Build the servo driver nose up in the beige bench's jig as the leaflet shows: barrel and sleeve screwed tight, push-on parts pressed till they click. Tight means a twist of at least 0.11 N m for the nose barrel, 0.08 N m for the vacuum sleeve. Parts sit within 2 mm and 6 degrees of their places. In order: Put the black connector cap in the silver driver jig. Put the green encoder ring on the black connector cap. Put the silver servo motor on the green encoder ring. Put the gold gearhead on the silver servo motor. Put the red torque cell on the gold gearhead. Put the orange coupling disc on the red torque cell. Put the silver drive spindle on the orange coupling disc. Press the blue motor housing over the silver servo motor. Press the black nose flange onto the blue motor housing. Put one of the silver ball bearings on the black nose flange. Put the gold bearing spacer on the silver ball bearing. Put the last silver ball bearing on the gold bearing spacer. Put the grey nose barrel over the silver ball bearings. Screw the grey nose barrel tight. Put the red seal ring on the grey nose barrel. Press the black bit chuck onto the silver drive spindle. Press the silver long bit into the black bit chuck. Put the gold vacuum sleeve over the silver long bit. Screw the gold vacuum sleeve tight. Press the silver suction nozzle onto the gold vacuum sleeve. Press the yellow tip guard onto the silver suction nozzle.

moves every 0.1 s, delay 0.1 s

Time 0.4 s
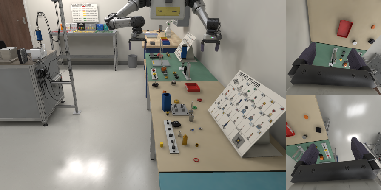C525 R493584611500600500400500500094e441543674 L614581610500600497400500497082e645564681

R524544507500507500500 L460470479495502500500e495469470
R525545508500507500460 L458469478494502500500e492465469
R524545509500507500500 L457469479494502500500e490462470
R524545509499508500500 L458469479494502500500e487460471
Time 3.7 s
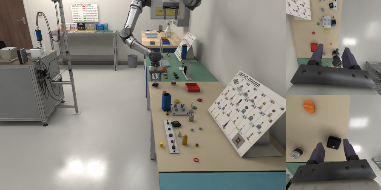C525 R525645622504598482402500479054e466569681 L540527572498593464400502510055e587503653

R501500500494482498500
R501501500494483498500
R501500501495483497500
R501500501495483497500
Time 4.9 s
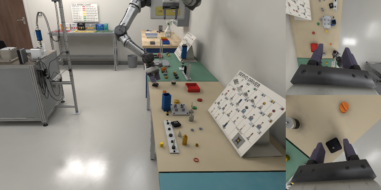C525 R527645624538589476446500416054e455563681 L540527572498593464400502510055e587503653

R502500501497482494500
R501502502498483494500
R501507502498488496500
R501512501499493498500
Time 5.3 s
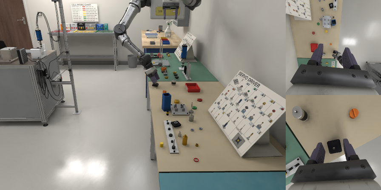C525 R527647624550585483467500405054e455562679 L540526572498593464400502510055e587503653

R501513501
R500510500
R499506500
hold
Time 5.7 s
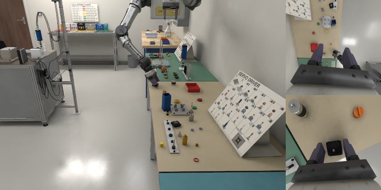C525 R527651624551585484470500405054e458564680 L540527572498593464400502510055e587503653

R500500500
R500500500500500500470
R500500500
hold
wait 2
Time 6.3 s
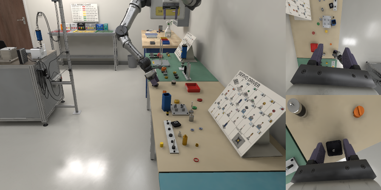C525 R527651624551585484469500405045e458564680 L540527572498593464400502510055e587503653

hold
hold
hold
R500500500500500500510
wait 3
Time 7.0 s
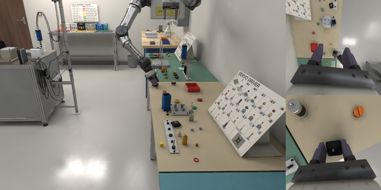C525 R527651624551585484469500405046e458564680 L540527572498593464400502510055e587503653

hold
hold
R500500500501500503500
R499501501503500508500
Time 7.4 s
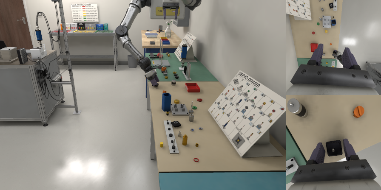C525 R527651624549586484470500405054e458564679 L540527572498593464400502510055e587503653

R499501500504500512500
R499502500504500514500
R498502501505500515500
R497501501505500516500
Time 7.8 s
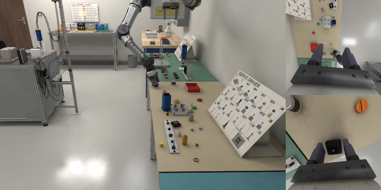C525 R526652625531595490470500405054e462562674 L540527572498593464400502510055e587503653

R498501500505500516500
R498501500505500515500e519493486
R499500501505500514500
R498500500504500513500
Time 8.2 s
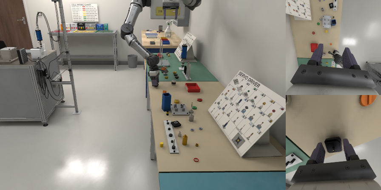C525 R525652625508600497469500405054e470559669 L540527572498593464400502510055e587503653

R499500501503500509500
R499500501501500505500
hold
R500500500
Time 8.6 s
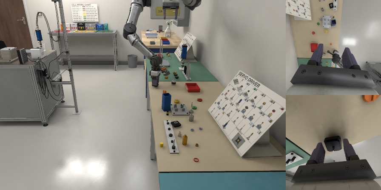C525 R525652625499600500470499405054e474559668 L540526572498593464400502510055e587503653

R501500500500500499470
hold
hold
hold
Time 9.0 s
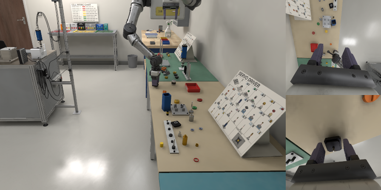C525 R525652625500600500470500405051e474559668 L540527572498593464400502510055e587503653

hold
hold
hold
hold
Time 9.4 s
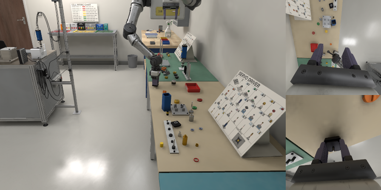C525 R525652625500600500470500405035e473559668 L540527572498593464400502510055e587503653

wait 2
R499492502500503500500
R497483505500507500500
R494475511500517500500
R491471517501527500500
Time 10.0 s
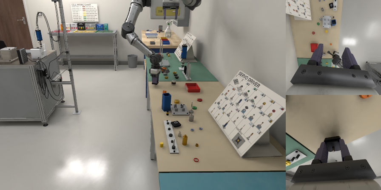C525 R524646628500600499457499410035e467556668 L540526572498593464400502510055e587503653

R490470521501531500500
R489470521500532500500
R490471521500532500500e472492509
R490474521501532500500e475493510
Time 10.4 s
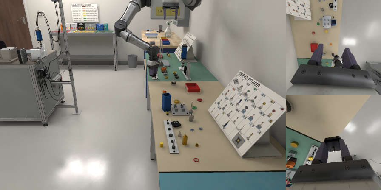C525 R519632637500600499420500440035e453553672 L540527572498593464400502510055e587503653

R490477521501532500500e477496512
R489479523500532500500
R487480526500531500500
R485481530500531500500
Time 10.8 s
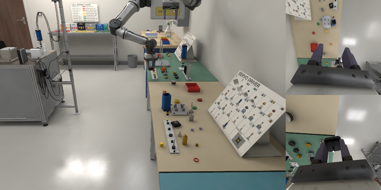C525 R514622647500600500401500484035e443552679 L540527572498593464400502510055e587503653

R485487532501531500500
R486493531501532500500
R488500526500531500500 L500500500
R490505521500528500500e489504518
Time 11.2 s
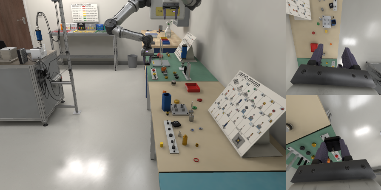C525 R508619660500600500405500531035e434553689 L540527572498593464400502510055e587503653

R493510513500518500500e494503511
R497511505500507500500
R499508501500502500500
hold
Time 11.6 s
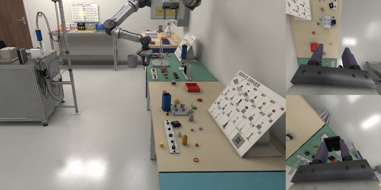C525 R506623664500600500412500547035e433555692 L540527572498593464400502510055e587503653

hold
hold
B502500501
B507500505
B516500510
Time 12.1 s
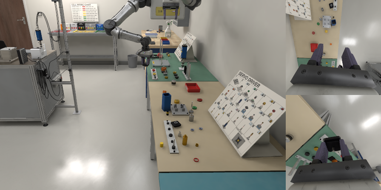C525 R506623663500600500411500547035e433555690 L541527572498593464400502509055e588503652

B525499515
B533499519
B540498524
B547497529
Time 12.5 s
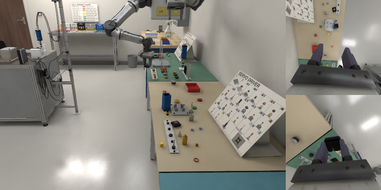C525 R510623652500600500410500543035e436555677 L548527562499593464400501505055e591503645

B552496532
R501499499 B557494534
B562492537
B566490540
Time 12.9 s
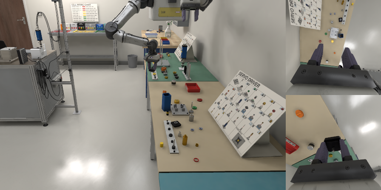C525 R521623622500600500406500533035e445555633 L568527536503593464400501494055e604503621

B567487541
B567485541
B567483541
B565481540
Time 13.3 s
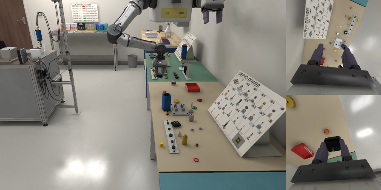C525 R533623588500600500402500521035e456555590 L591526509508593465402501482055e615503597

B563480539
B558479537
B554479535
B548480532
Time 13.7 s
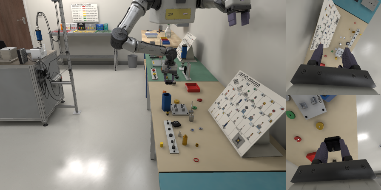C525 R546623557500600500400500509035e468555551 L612526486512593466404501470055e625503577

B542481528
B535483524
B528485520
B521489515
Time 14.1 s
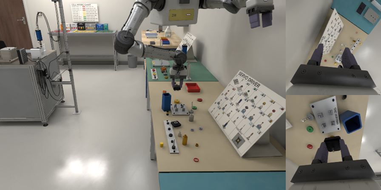C525 R554623538500600500400500501035e477555527 L627526472515593467407501463055e631503565

B514493510
B507496505
hold
hold
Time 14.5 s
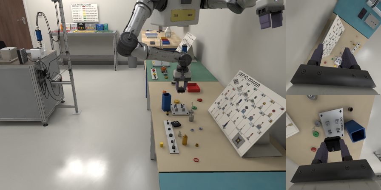C525 R557623532500600500400500498035e479555521 L631526468516593468408501460055e633503562

hold
hold
R500500499
R500504498
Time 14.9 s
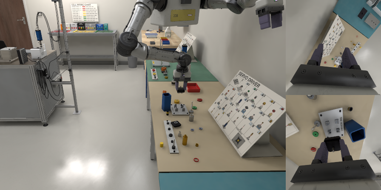C525 R557623532500600500400500498035e479555521 L631526468516593468408502460055e633503562

R500520497
R500535496
R500538497
R500533497
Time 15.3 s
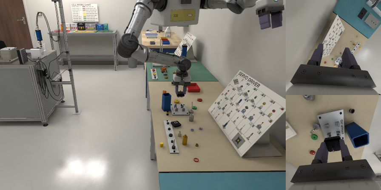C525 R557633531500600500400500498035e481559524 L631527468516593468408502460055e633503562

R500523497
R500514498
hold
R500501500
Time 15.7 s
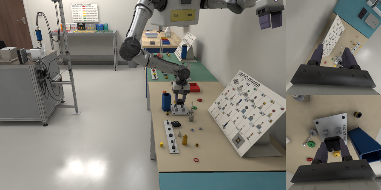C525 R557643530500600500400500498035e483562526 L631526468516593468408502460055e633503562

hold
hold
R500502500
R500505500
R500509500
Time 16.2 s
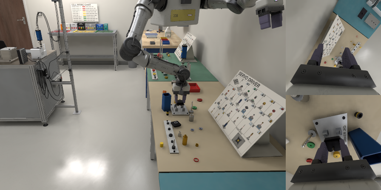C525 R557644530500600500400500498035e483563526 L631526468516593468408502460055e633503562

R500512500e505502500
R500512500
R501509500
R500508500
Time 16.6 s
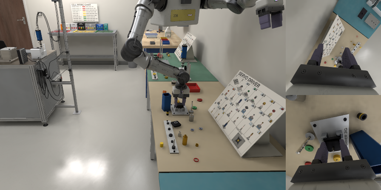C525 R557649530500600500400500498035e485564527 L631526468516593468408502460055e633503562

R499507501
R499506501
R499507501
hold
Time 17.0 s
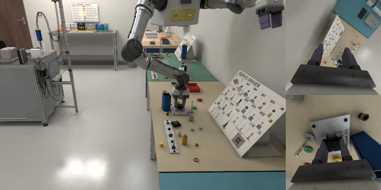C525 R557650530500600500400500498035e485564527 L631527468516593468408502460055e633503562

hold
R500504500
R500501500500500500513
hold
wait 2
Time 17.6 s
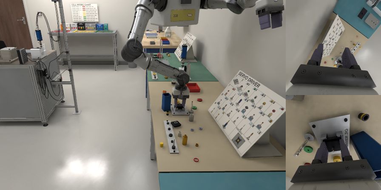C525 R557650530500600500400500498035e485564527 L631527468516593468408502460055e633503562

hold
R500500500
hold
hold
R500490500
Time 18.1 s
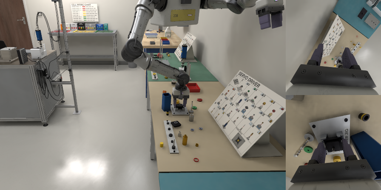C525 R557650530500600500400500498048e485565527 L631526468516593468408502460055e633503562

R504481501500499500500
R518478505500496500500
R534480510500494500500
R546490513500492500500e538507496
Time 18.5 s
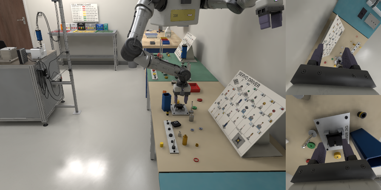C525 R562642531500600500400500494048e489564525 L631526468516593468408501460055e633503562

R547502513500491500500e546510499
R539517511500490500500
R527527508500491500500
R513525505500494500500
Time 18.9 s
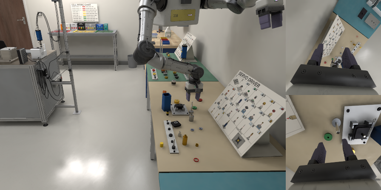C525 R580645536500600500402500480048e507569527 L631526468516593468408502460055e633503562

R504517501
R500509499
hold
hold
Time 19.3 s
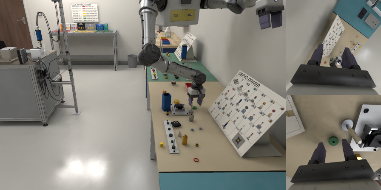C525 R582652537500600500403500477048e509571529 L631526468516593468408502460055e633503562

hold
R499503500
R499507500
R500511500
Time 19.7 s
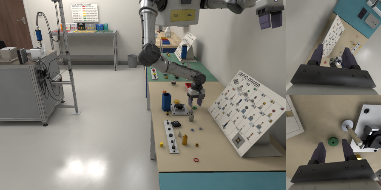C525 R582653537500600500403500477048e509571529 L631526468516593468408502460055e633503562

R500512500
R500510501
R500506500
hold
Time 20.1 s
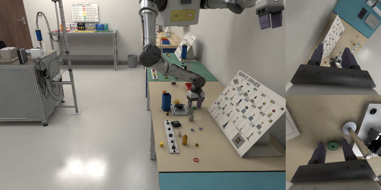C525 R582657537500600500403500477048e510573531 L631526468516593468408502460055e633503562

R500501499
R500501500500500500472
hold
hold
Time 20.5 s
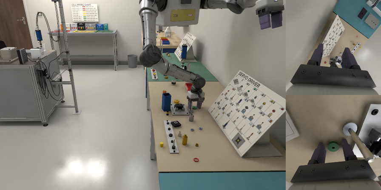C525 R582658537500600500403500477048e510573531 L631526468516593468408502460055e633503562

hold
hold
hold
hold
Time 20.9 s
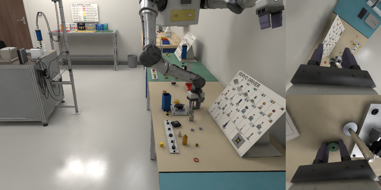C525 R582658537500600500403500477031e510573531 L631526468516593468408502460055e633503562

hold
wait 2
R499491499
R496482499500499500500
R490477497500494500500e486487486
